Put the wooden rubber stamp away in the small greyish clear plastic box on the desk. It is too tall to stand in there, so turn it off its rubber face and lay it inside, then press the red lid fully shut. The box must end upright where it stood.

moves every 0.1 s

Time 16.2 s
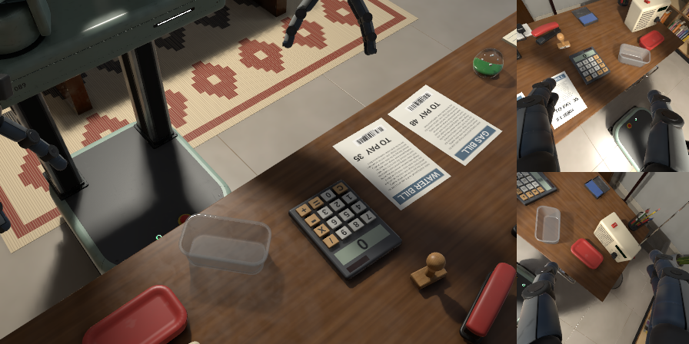C552 R431628346548578460485463409126t500425646i512574647m488574647e395591393 L534645439492572431400491502126t500575645i512426647m488426647e515607491

R499500501 L499500501t500499500i500501500m500501500
L503504494500499500500t500488500i500512500m500512500
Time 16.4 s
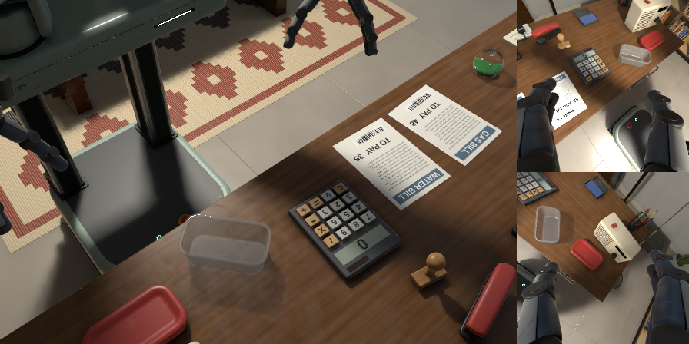C552 R431628346548578460485463408126t500425646i512574647m488574647e395591393 L535645439492572431400491502126t500574646i512427647m488427647e516607490

L509508485500498499500i500512500m500512500
L516515473500497499500t500489500i500511500m500511500
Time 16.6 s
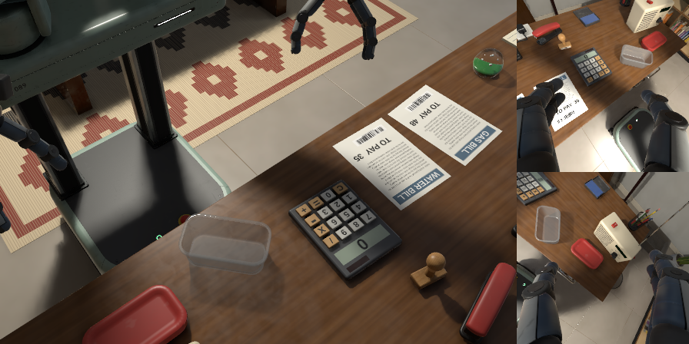C552 R430628346548578460485463408126t500425646i512574647m488574647e395591393 L536647436493572431400491501110t500564646i512437647m488437647e516608489

L522520463500495499500t500493499i500511499m500511499
L526524456500494499500t500494500i500511500m500511500
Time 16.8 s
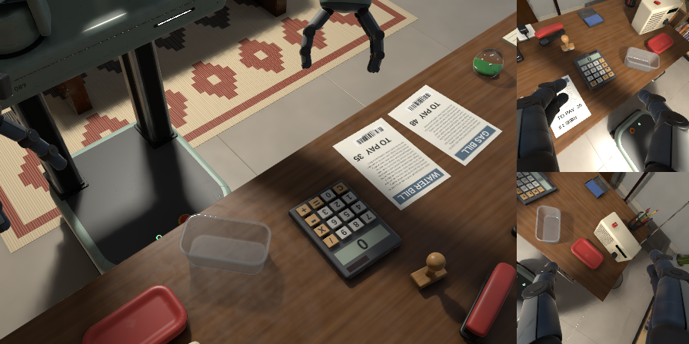C552 R430628346548578460485463408126t500425646i512574647m488574647e394591394 L540650430495572431400492498100t500560646i512443647m488443647e519610484

L529526451500492498500t500494500i500511500m500511500
L530527449500491497500t500494500i500512500m500512500
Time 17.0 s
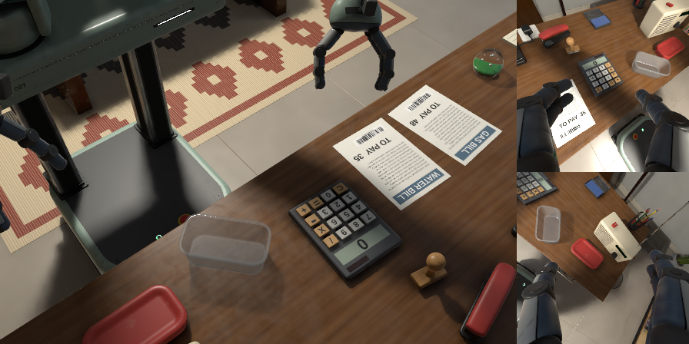C552 R430628346548578460485463408126t500425646i512574647m488574647e394591394 L545655421499573431400492494090t500557646i512450647m488450647e522613478

L530528448500490497500t500493500i500512500m500512500
L531528447500490497500t500492500i500512500m500512500
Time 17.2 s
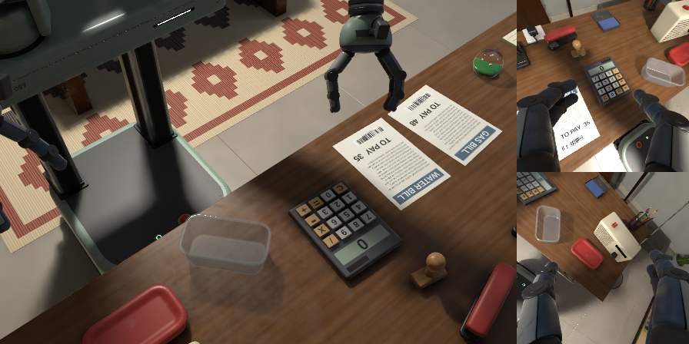C552 R430628346548578460485463408126t500425646i512574647m488574647e395591393 L550660412503573431401494489078t500553646i512457647m488457647e525616470

L531529447499489497500t500491500i500505500m500505500
L530529447499489497500t500491500i500505500m500505500
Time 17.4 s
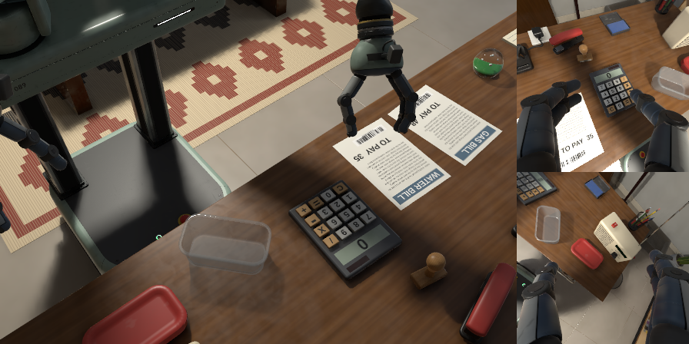C552 R431628346548578460485463408126t500425646i512574647m488574647e395591393 L556665403508573432402495483069t500547646i512461647m488461647e528620462

L529530448500489497500t500491500i500504500m500504500
L528529450500490497500t500491500
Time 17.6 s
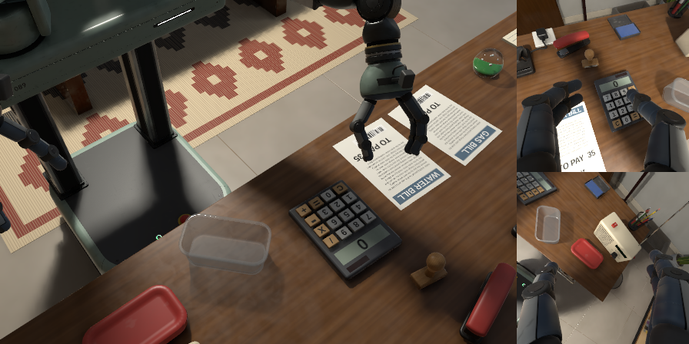C552 R431628346548578460485463408126t500425646i512574647m488574647e395591393 L561670394514573433403497477062t500542646i512463647m488463647e531624454

L527528453500491497500t500498500i500505500m500505500
L524527457500492498500t500487498i500513498m500513498
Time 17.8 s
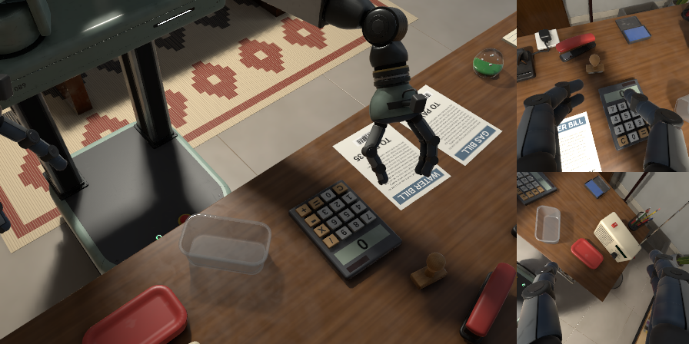C552 R431628346548578460485463408126t500425646i512574647m488574647e395591393 L566675386518572433404498472056t500539646i512466647m488466647e534628446

L522524460499493498500t500494499i500504499m500504499
L519523465499494498500t500484497i500509498m500509498
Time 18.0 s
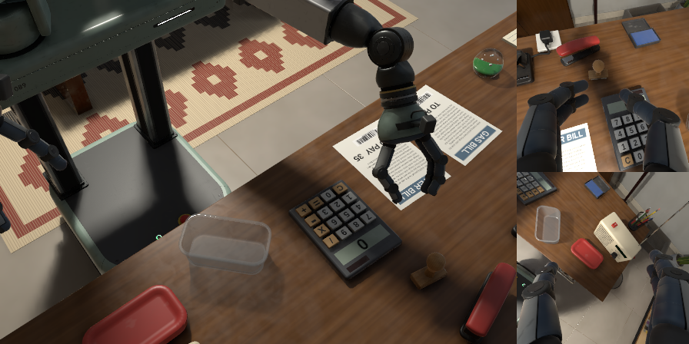C552 R431628346548578460485463408126t500425646i512574647m488574647e395591393 L570679380521572434405498468044t500532645i512471646m488471646e536632439

L516521469499495498500t500503501i500493501m500493501
L513519475
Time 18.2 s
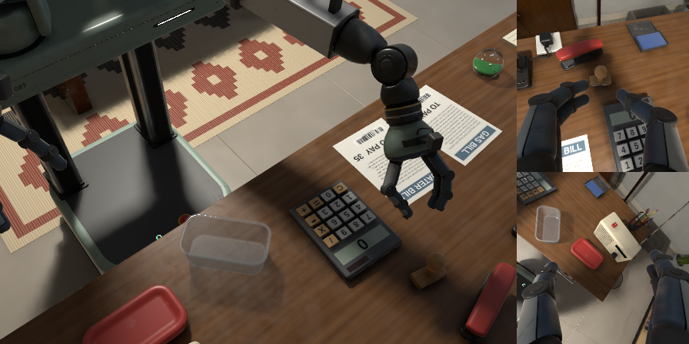C552 R431628346548578460485463408126t500425646i512574647m488574647e395591393 L572682374523572434406499466043t500530645i512470646m488470646e538635433

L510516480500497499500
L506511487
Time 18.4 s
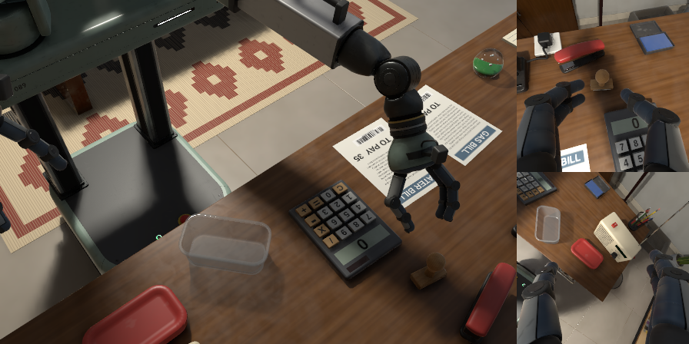C552 R431628346548578460485463408126t500425646i512574647m488574647e395591393 L574685371524572435406500465052t500535646i512466647m488466647e540638430

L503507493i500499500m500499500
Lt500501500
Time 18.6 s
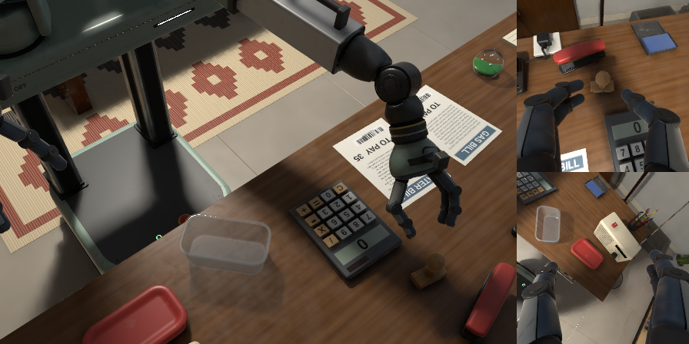C552 R431628346548578460485463408126t500425646i512574647m488574647e395591393 L575686370525572435407500464053t500535646i512465647m488465647e540639428

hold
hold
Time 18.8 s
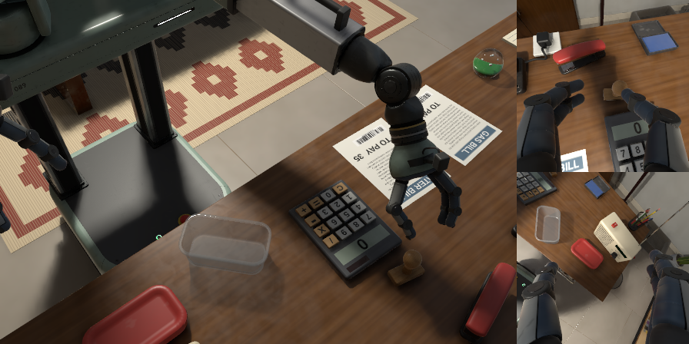C552 R431628346548578460485463408126t500425646i512574647m488574647e395591393 L575686370525572435407500464053t500536646i512465647m488465647e540639427

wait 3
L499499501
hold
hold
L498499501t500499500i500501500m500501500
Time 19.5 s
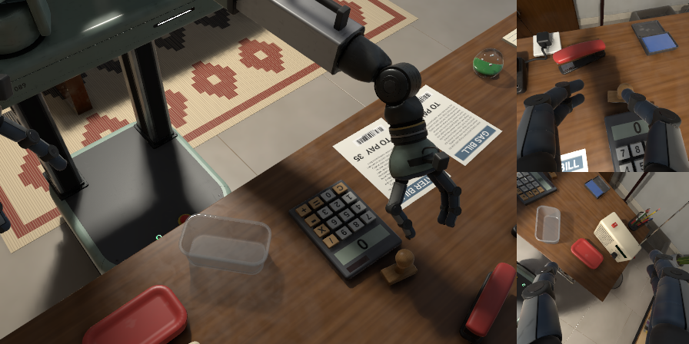C552 R431628346548578460485463408126t500425646i512574647m488574647e395591393 L575686370525572435407500464053t500536646i512465647m488465647e540639428

L491501501500501500500t500497500i500502500m500502500
L483504500500502500500t500492498i500506499m500506499
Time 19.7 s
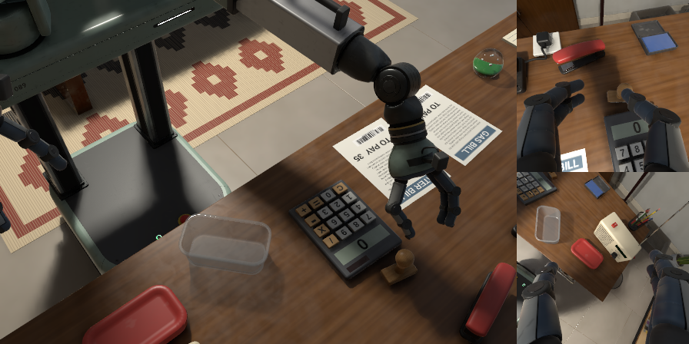C552 R431628346548578460485463408126t500425646i512574647m488574647e395591393 L574686370525572435407500464052t500535646i512466647m488466647e540639428

L474509498500504500500t500497500i500502500m500502500
L471512495500505500500t500492498i500507499m500507499
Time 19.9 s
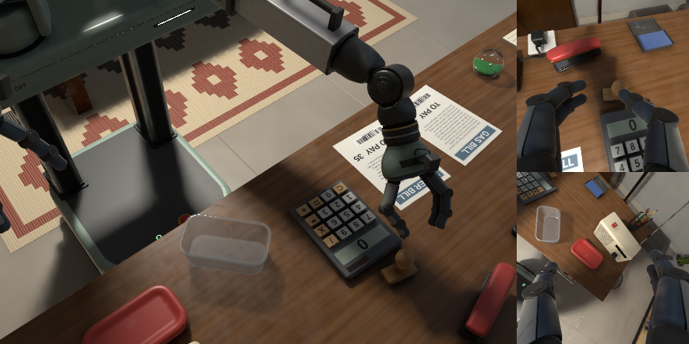C552 R431628346548578460485463408126t500425646i512574647m488574647e395591393 L570688370524572435406500466044t500531645i512469646m488469646e537640428

L477516490500505500500t500502501i500500501m500500501
L486519486500504500500
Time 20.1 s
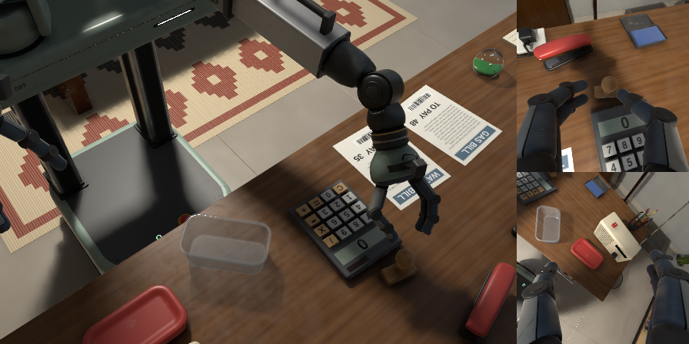C552 R430628346548578460485463408126t500425646i512574647m488574647e395591393 L565690368522572434405500469040t500528644i512471646m488471646e534642427

L495520485
L500518485i500499500m500499500
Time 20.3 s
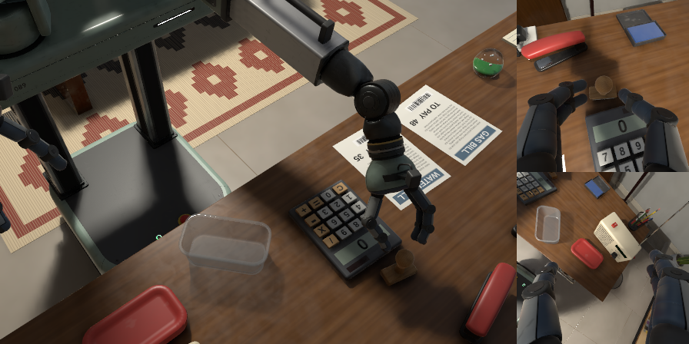C552 R431628346548578460485463408126t500425646i512574647m488574647e395591393 L564694366521572434405500470045t500532646i512469647m488469647e534645425

L502514487
L503512489
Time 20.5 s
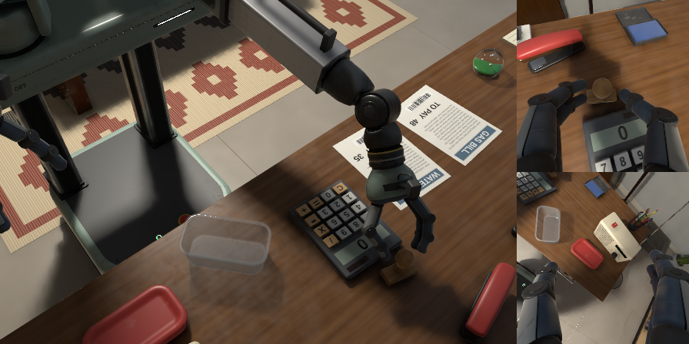C552 R431628346548578460485463408126t500425646i512574647m488574647e395591393 L565696363520572433404500471046t500532646i512469647m488469647e534648423

L502507493
hold
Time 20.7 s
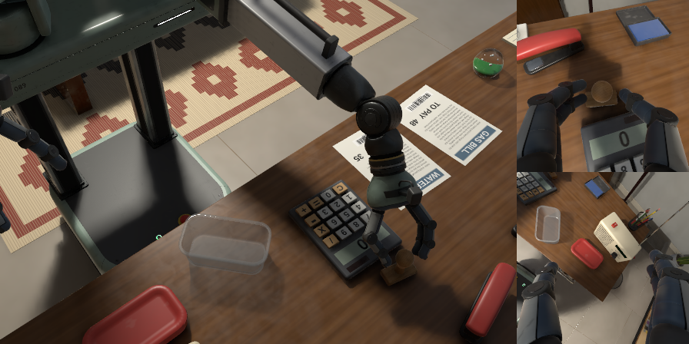C552 R431628346548578460485463408126t500425646i512574647m488574647e395591393 L565698361520572433404500471046t500532646i512469647m488469647e535649421

hold
Lt500494500i500506500m500506500
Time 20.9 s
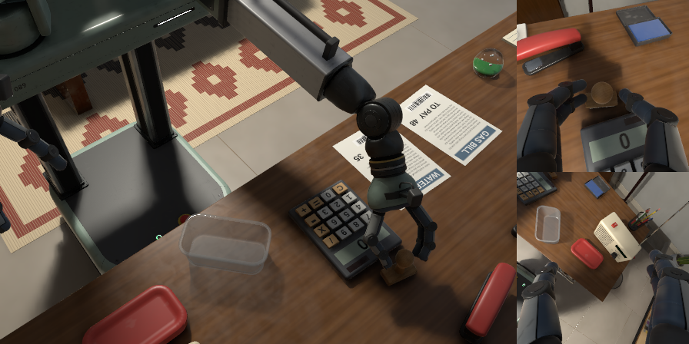C552 R431628346548578460485463408126t500425646i512574647m488574647e395591393 L565698361520572433404500471046t500532646i512469647m488469647e535649421

Lt500488500i500512500m500512500
Lt500488500i500512500m500512500
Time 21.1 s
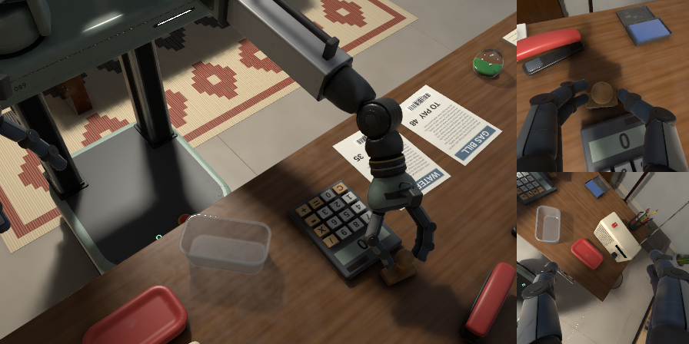C552 R431628346548578460485463408126t500425646i512574647m488574647e395591393 L565698361520572433404500471036t500527646i512474647m488474647e535649421

Lt500487500i500513500m500513500
Lt500496499i500503499m500503499
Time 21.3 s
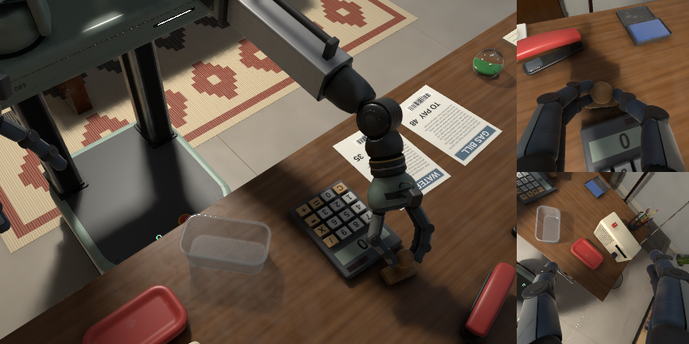C552 R431628346548578460485463408126t500425646i512574647m488574647e395591393 L565698361520572433404500471024t500521646i512480647m488480647e535649421

Lt500492497i500506498m500505498
Lt500487494i500510496m500509496
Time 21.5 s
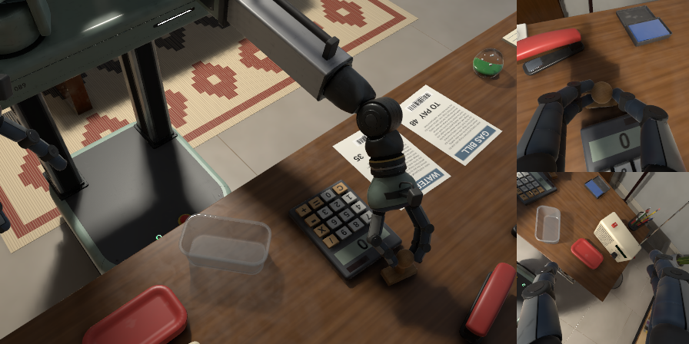C552 R431628346548578460485463408126t500425646i512574647m488574647e395591393 L565698361520572433404500471024t500521646i512480647m488480647e535649421

Lt500485494i500511496m500511496
Lt500484494i500513496m500513496
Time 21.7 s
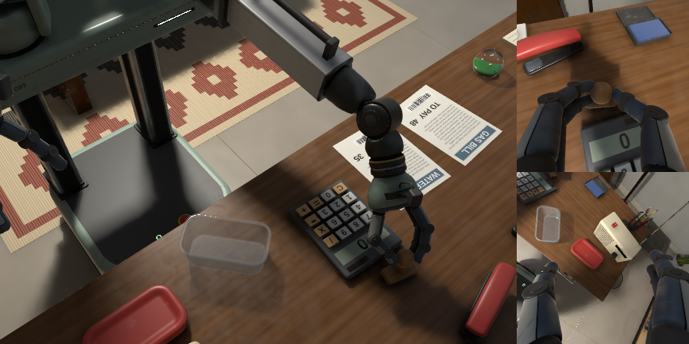C552 R431628346548578460485463408126t500425646i512574647m488574647e395591393 L565698361520572433404500471022t500520645i512480647m488480647e535649421

hold
hold
R513503500502503497500t500511500i500488500m500488500 L499489501
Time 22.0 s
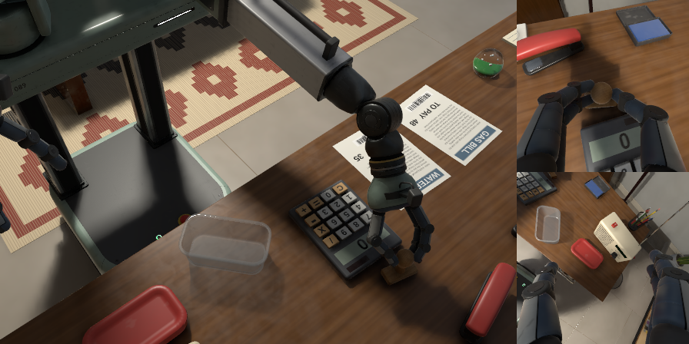C552 R431628346548578460485463408126t500425646i512574647m488574647e395591393 L565698361520572433404500471022t500520645i512480647m488481647e535649421

R526506499504507495500t500512500 L498479501500500501500
R540511501506510492500t500511499i500489499m500489499 L493470501500497505500
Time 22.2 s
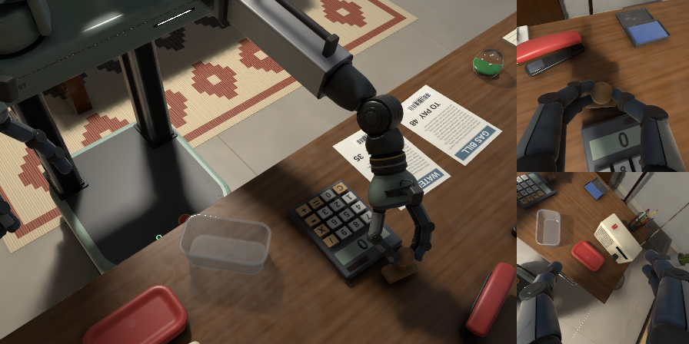C552 R434629346549578460481465408113t500434646i512564647m488564647e397591393 L565695361520572433404500471022t500520645i512480647m488481647e535647421

R545514503508513490500t500507499i500492499m500492499 L487469501500493510500
R548517506509515488500t500506500i500496500m500496500 L478471502500490515500
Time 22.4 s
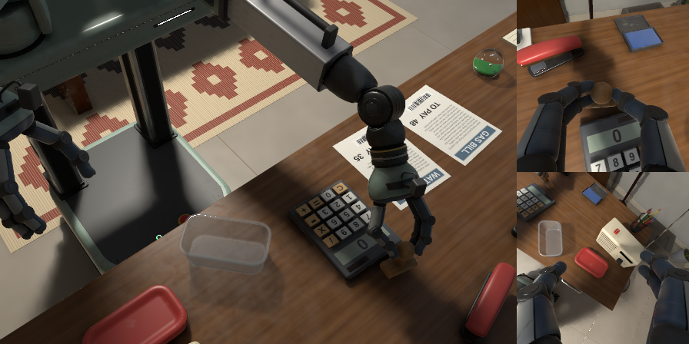C552 R442631346550577460473470409104t500439645i512559647m488559647e402593393 L563690361519573434405495468022t500520645i512481647m488481647e534642421

R548518508510516487500t500502501 L473475503500489518500
R547519510510516487500t500509502i500489501m500489501 L469479503500488519500
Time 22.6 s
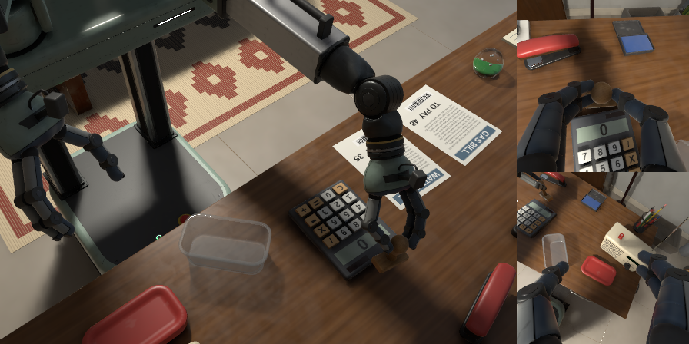C552 R450634347552575460462478410100t500441646i512558647m488558647e408596394 L559686362516574435409486462022t500520645i512481647m488481647e532638421

R544519511511517487500t500501500i500498500m500498500 L469483503501488520500
R543520512511517487500t500504500i500496500m500496500 L469485502501488520500
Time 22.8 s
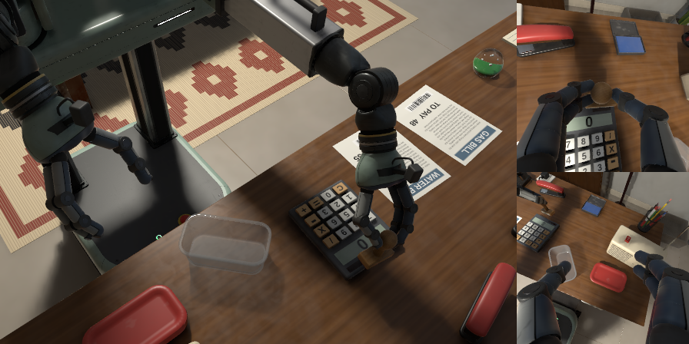C552 R458637348553574459453486413090t500445647i512552647m488552647e413599395 L554683362512576436414476455022t500520645i512481647m488481647e529634421

R541520513510517487500t500498498i500504499m500504499 L470487503501488520500
R540521515510517487500t500499499 L470488502500487520500
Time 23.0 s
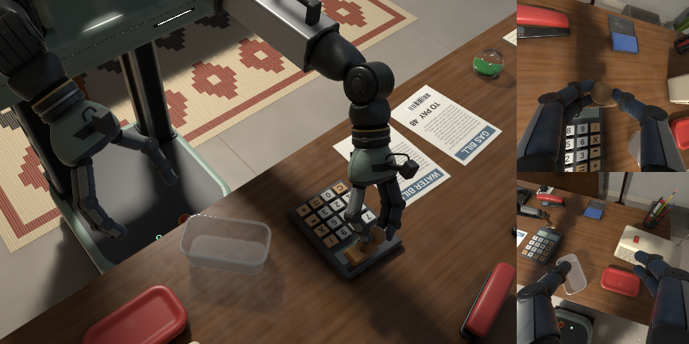C552 R465641350555573458443495418091t500445646i512553647m488553647e418603397 L549681362507578438421467449022t500520645i512481647m488481647e527632421

R539521516510517487500 L471489502500487520500
R538522517511517487500t500499500 L471490503500487520500
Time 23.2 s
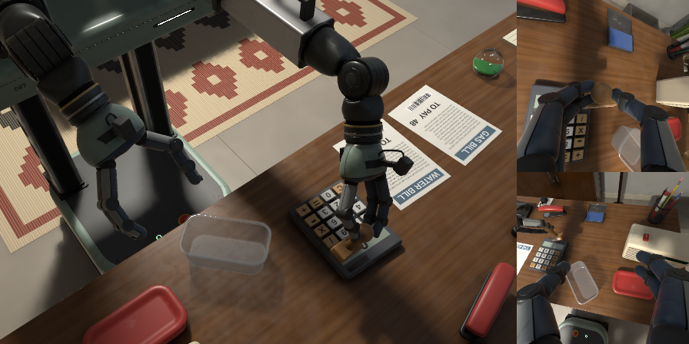C552 R472644352556571457435505424095t500444645i512555646m488555646e423606400 L544679363503578438429458443022t500520645i512481647m488481647e525630421

R537523518511516487500 L471491503500488520500
R536523520510516486500 L470491503500488520500
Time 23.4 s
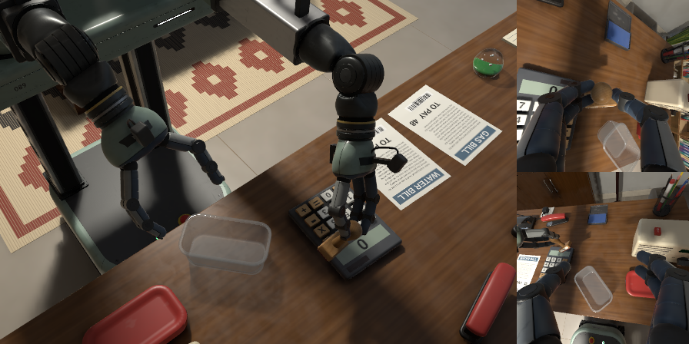C552 R478648355557570456429514431095t500443646i512556646m488556646e427610402 L539678363499578438439450438022t500520645i512481647m488481647e523628421

R535524521510516487500 L470491503501488520500
R533524521510516487500 L470492503501488519500
